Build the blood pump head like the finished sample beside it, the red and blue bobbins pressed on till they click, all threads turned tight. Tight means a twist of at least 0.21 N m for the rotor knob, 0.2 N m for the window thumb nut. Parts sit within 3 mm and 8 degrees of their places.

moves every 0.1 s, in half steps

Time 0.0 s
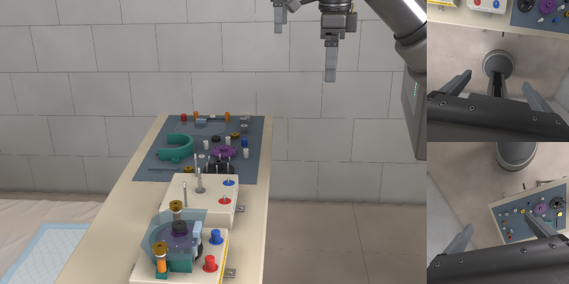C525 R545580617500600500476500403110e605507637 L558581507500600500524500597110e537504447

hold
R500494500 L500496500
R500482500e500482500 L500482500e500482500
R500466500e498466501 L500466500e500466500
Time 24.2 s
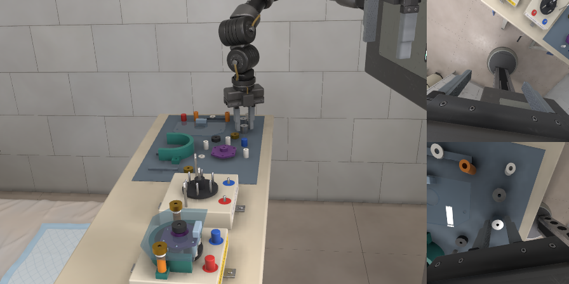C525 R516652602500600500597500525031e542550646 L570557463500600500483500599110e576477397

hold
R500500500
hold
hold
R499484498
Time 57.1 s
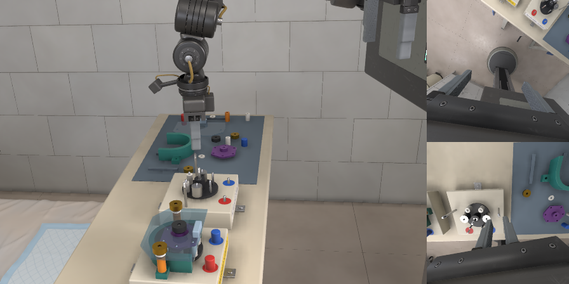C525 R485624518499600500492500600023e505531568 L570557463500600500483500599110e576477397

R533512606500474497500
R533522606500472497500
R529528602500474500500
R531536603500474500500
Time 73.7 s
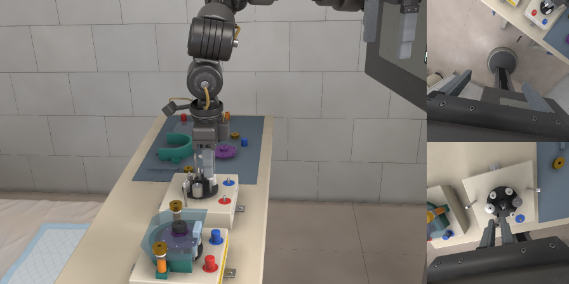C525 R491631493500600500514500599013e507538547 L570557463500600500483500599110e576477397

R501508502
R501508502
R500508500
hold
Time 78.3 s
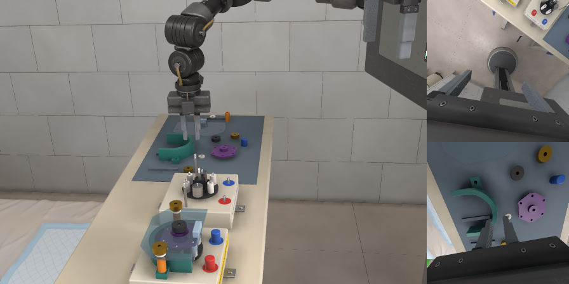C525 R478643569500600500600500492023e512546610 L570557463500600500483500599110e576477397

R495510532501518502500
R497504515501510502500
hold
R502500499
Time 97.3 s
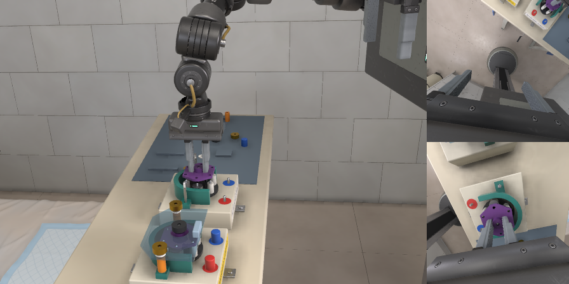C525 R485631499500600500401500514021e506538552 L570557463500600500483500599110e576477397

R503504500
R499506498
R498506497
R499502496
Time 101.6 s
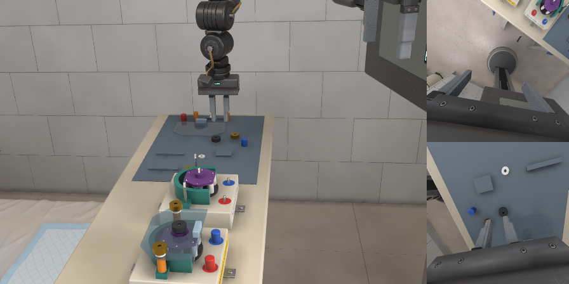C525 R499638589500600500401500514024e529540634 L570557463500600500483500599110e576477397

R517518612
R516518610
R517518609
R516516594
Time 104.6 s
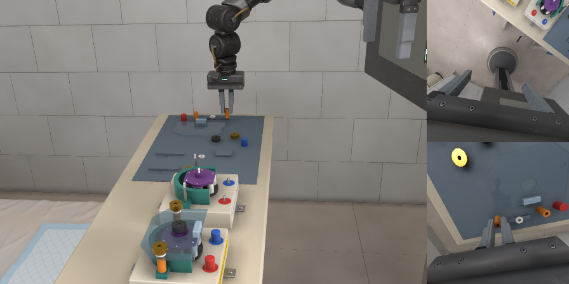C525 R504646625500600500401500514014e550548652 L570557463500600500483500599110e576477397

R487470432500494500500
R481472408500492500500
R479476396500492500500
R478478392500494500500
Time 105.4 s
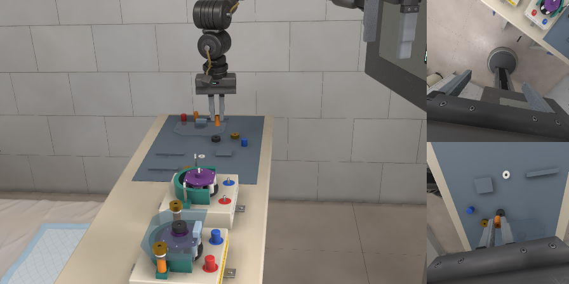C525 R496636582499600501400499504014e526543631 L570557463500600500483500599110e577477397

R480476391499492498500
R478476392500492500500e443478412
R478478392500494500500e448462406
R478476392498494501500e456464402
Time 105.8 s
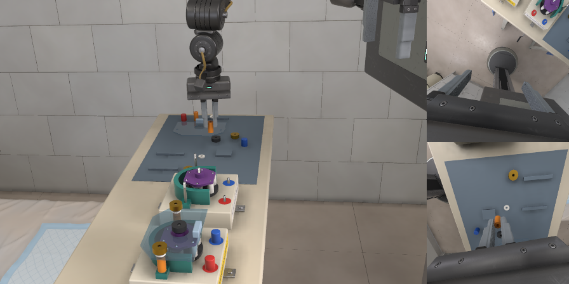C525 R492632562500600500400500499014e514538613 L570557463500600500483500599110e576477397

R480476391498492501500
R480476394500492500500
R480478394500492500500
R478476392500494500500
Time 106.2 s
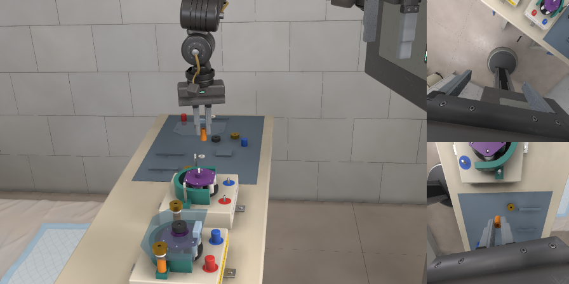C525 R487626537500600500400500493014e507534592 L570557463500600500483500599110e576477397

R481478398500494500500
R484480408498494501500e492480409
R486486427498494501500e499472424
R490492449e501480443
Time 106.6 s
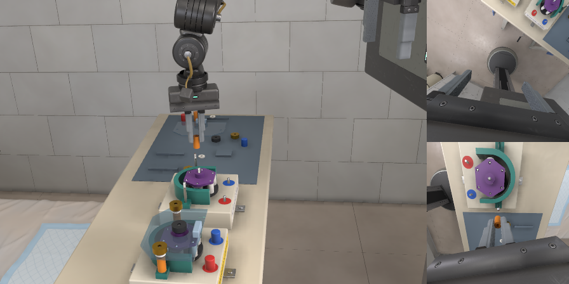C525 R484622519500600500401500489014e505530573 L570557463500600500483500599110e576477397

R494500469500498500500
R496500485
hold
hold
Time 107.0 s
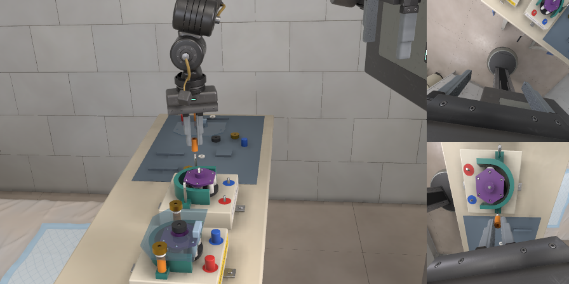C525 R483623516500600500401500488014e505529568 L570557463500600500483500599110e576477397

hold
R501506502
R501512502500498500500
R500512500
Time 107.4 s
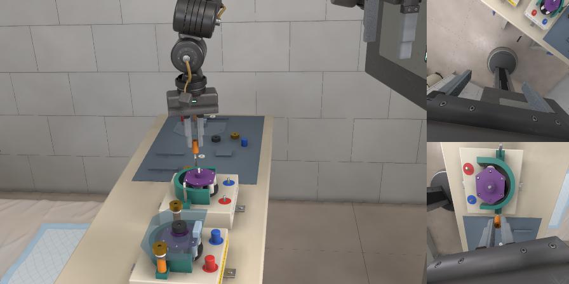C525 R483624516500600500401500488014e505530568 L570557463500600500483500599110e576477397

R500508500
R500508500
R500506500
R500504500
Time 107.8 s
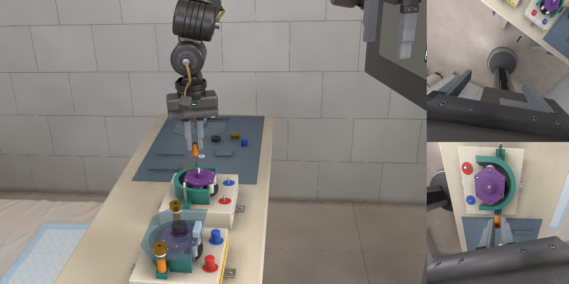C525 R483625516500600500401500488014e505531568 L570557463500600500483500599110e576477397

hold
hold
hold
R500508500
R500514500
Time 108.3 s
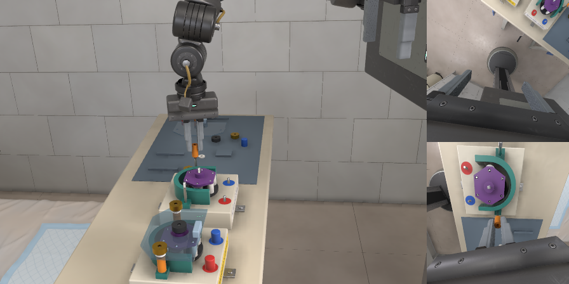C525 R483627516500600500401500488014e505532568 L570557463500600500483500599110e576477397

R502512499
R500504497
R499500498
R498500504
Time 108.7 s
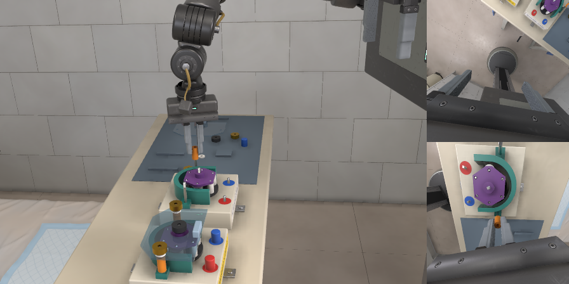C525 R483628516500600500401500487014e505533567 L570557463500600500483500599110e576477397

R501500504
R504502502
hold
R500502500
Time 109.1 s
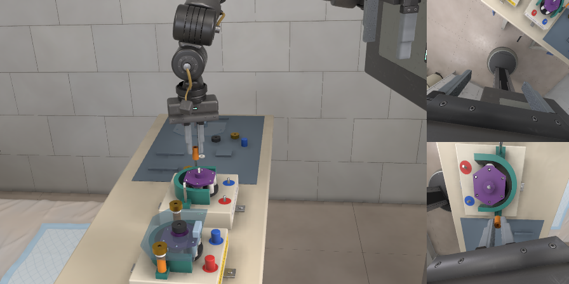C525 R483628516500600500401500488014e505533568 L570557463500600500483500599110e576477397

R500502500
hold
hold
hold
R500512500
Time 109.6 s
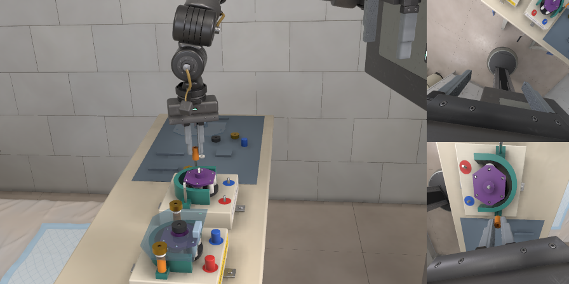C525 R483628516500600500401500488014e505533567 L570557463500600500483500599110e576477397

R500524500
R500534500
R500534500
R500528500
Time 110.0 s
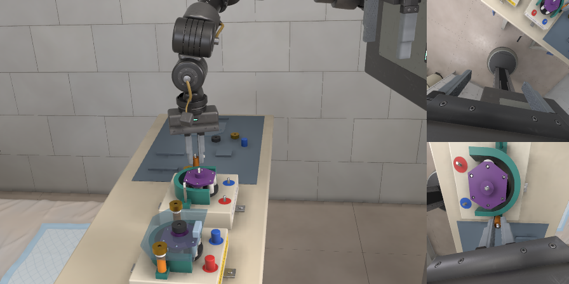C525 R483635516500600500401500487014e504538567 L570557463500600500483500599110e576477397

R498518501500500500510
R500508500500500500508
hold
hold
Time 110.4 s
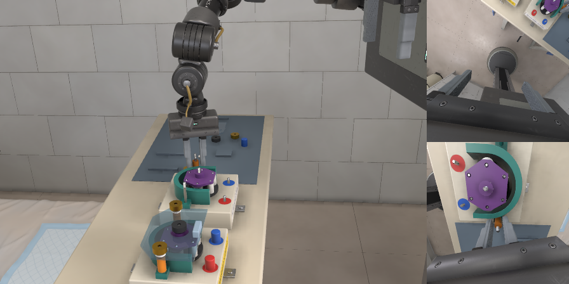C525 R483637516500600500401500487022e504539566 L570557463500600500483500599110e576477397

hold
hold
R498482501
R500464503
R501450514500502500500
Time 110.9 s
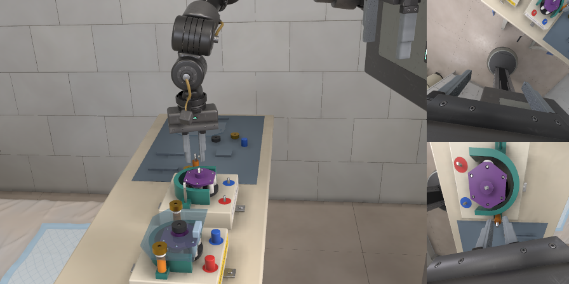C525 R483632516500600500401500487022e504537567 L570557463500600500483500599110e576477397

R500448533500504500503
R500472564500508500500
R496500592500512500500
R496516608500514500500
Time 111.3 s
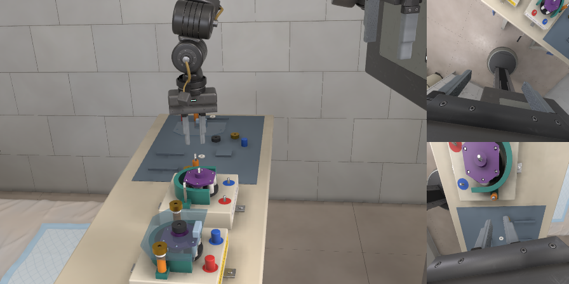C525 R482628531500600500400500494025e505533579 L570557463500600500483500599110e576477397

R497518609500514500500
R499518608500514500500
R498516606500516500500e523506584
R496516605500516500500e526502579
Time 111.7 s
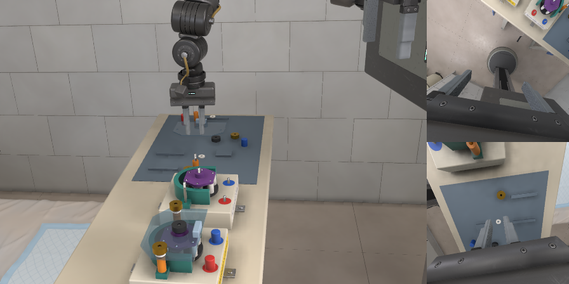C525 R482632554499600500400499505025e509535599 L570557463500600500483500599110e576477397

R496516605500514500500e528508575
R498516606500514500500
R498518606500514500500
R497518609500514500500
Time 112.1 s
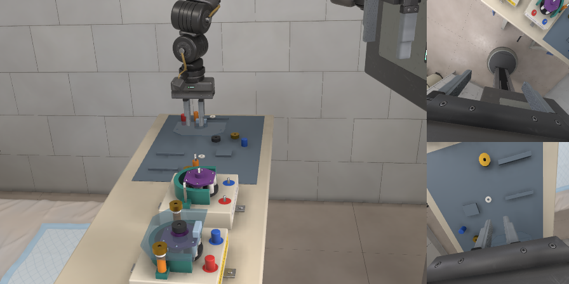C525 R481635577500600500401500516025e516537615 L570557463500600500483500599110e576477397

R498516606500514500500
R496516605502514499500
R497516602503514500500
R496516605501514502500e539524553
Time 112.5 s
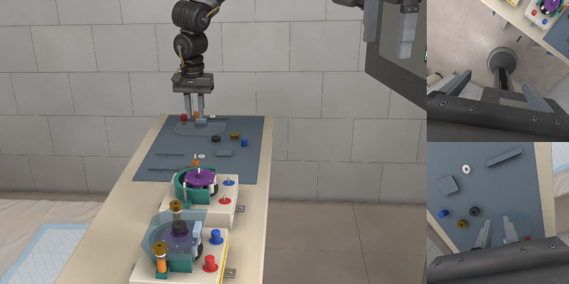C525 R480639599500600500403500526025e523540628 L570557463500600500483500599110e576477397

R498516606500514500500e538522549
R499518605500514500500
R497516599500514500500
R497512587500512500500
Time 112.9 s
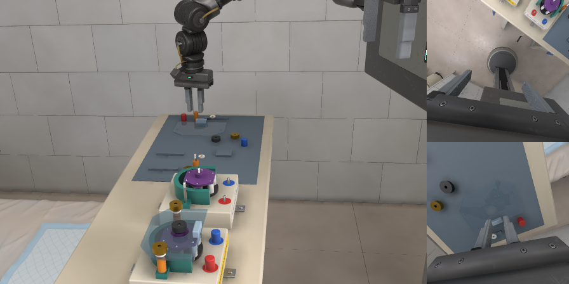C525 R479642621500600500406500535025e531544636 L570557463500600500483500599110e576477397

R496510569501508502500
R497508548501506502500
R499504531e509516508
R500502516500502500500e505514506
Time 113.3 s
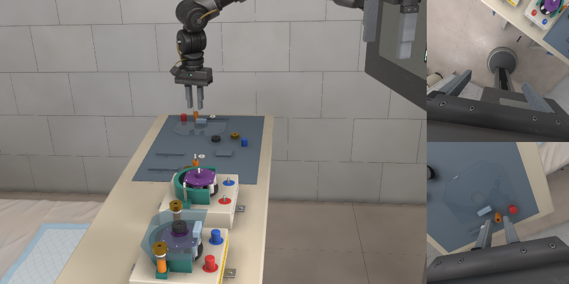C525 R479644630499600500408499539025e533546639 L570557463500600500483500599110e576477397

Re502504499
hold
R502498499
hold
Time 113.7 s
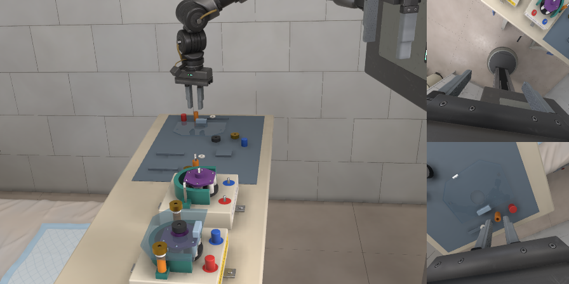C525 R479644630499600500408500539025e533547639 L570557463500600500483500599110e576477397

R500502500
R500516500
R500528500
R502530499
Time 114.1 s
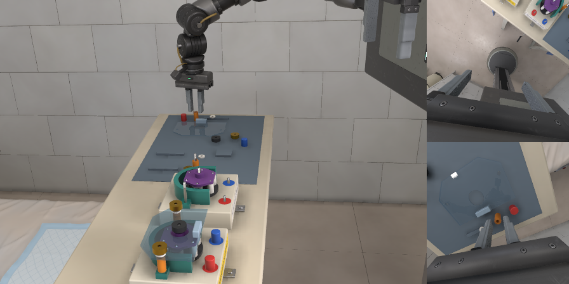C525 R479648630500600500408500539025e533548639 L570557463500600500483500599110e576477397

R499524498
R500514500
hold
hold
R502500499500500500475
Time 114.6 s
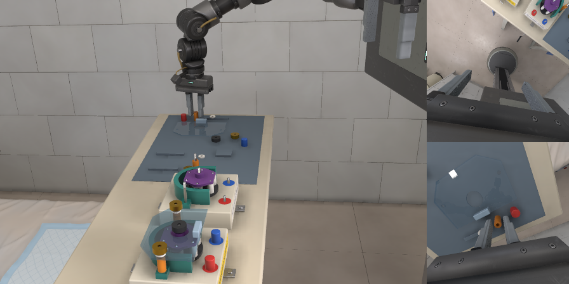C525 R479650630500600500408500539025e532550638 L570557463500600500483500599110e576477397

hold
R500500500
hold
hold
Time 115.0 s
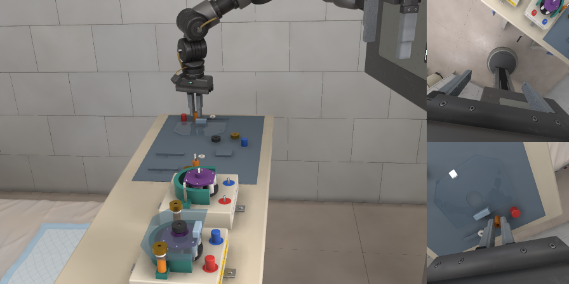C525 R479650630500600500408500539014e532550638 L570557463500600500483500599110e576477397

hold
R500482500
R500462497
R500442487
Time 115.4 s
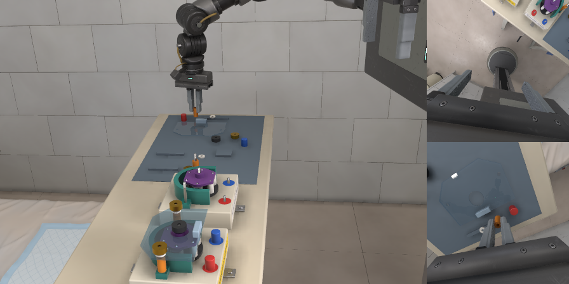C525 R479645630499600500408500539014e533548639 L570557463500600500483500599110e576477397

R502436473
R501446440
R501464410
R497474393502500499500
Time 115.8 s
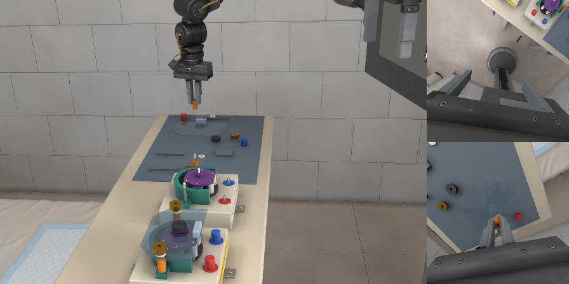C525 R479635616499600500408499539014e532543638 L570557463500600500483500599110e576477397

R497478393
R497478390
R500480393e462484456
R500480393e459480445
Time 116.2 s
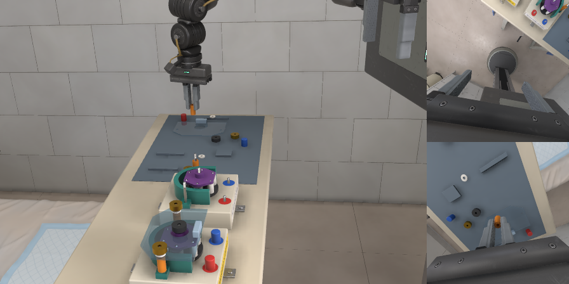C525 R479631593499600501408499539014e524540629 L570557463500600500483500598110e576477397

R500480393e459474438
R500480393e459472433
R498478392
R500480393
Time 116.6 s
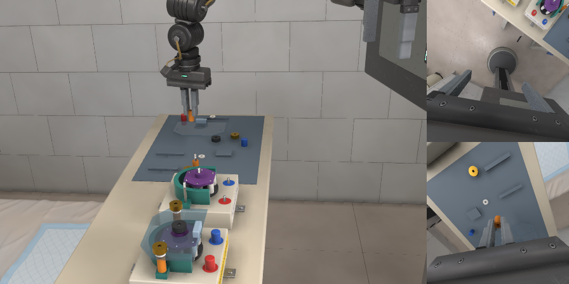C525 R479626570500600501408499539014e516535615 L570557463500600500483500599110e576477397

R500480393
R498480392e470476420
R500480390e472470410
R500478393e478472411
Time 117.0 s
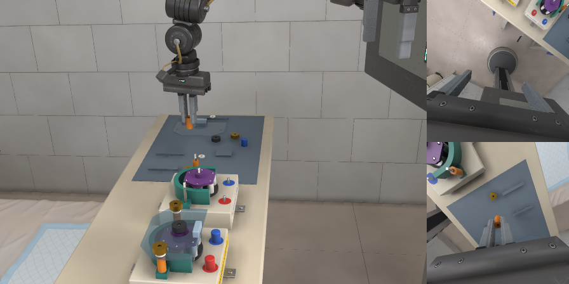C525 R479622548500600501408500539014e509531598 L570557463500600500483500599110e576477397

R498478392
R498480392
R500482393
R498486394
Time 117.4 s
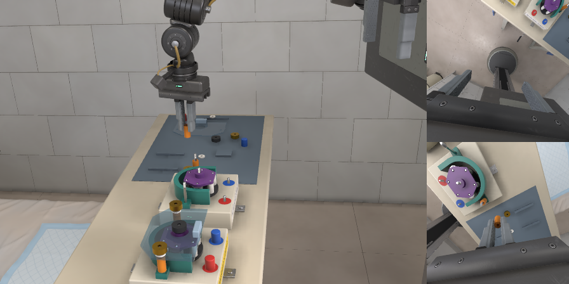C525 R478619528500600501408500539014e506528578 L570557463500600500483500599110e576477397

R500492393
R500498390
R500500390498500501500
R497500393
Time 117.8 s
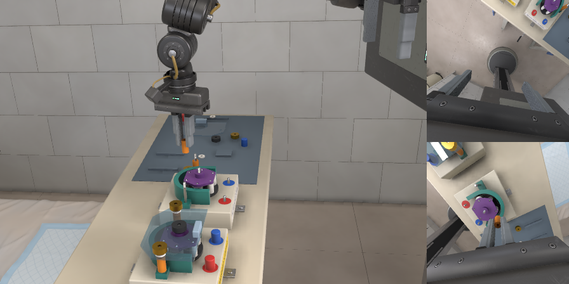C525 R478618502500600500408500539014e506530556 L570557463500600500483500599110e576477397

R499504399
R499512412
R500518429
R500520454
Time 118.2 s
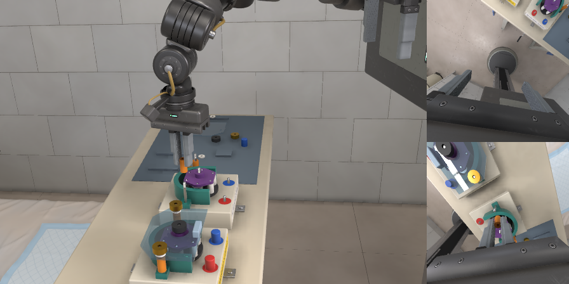C525 R478620484500600500408500539014e511534535 L570557463500600500483500599110e576477397

R499520476
R498512491
hold
hold
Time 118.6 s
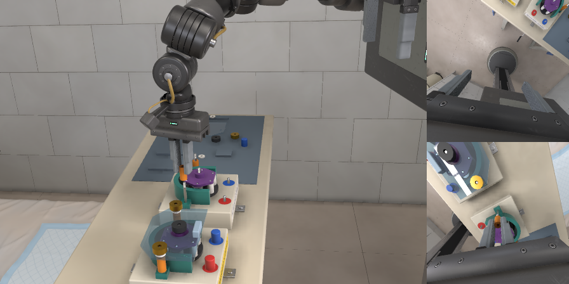C525 R478623482499600500408500539014e513536531 L570557463500600500483500599110e576477397

hold
R502504499
R501510502
R501512502
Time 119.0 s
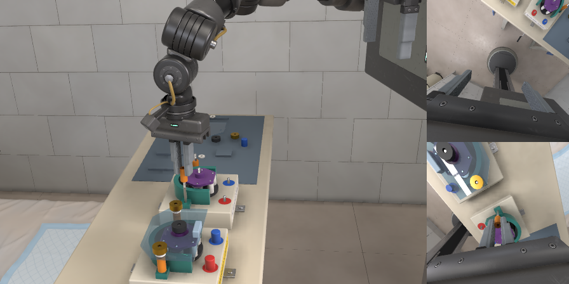C525 R478624482499600500408500539014e512537531 L570557463500600500483500599110e576477397

R500510503
R500508500
R500506500
hold
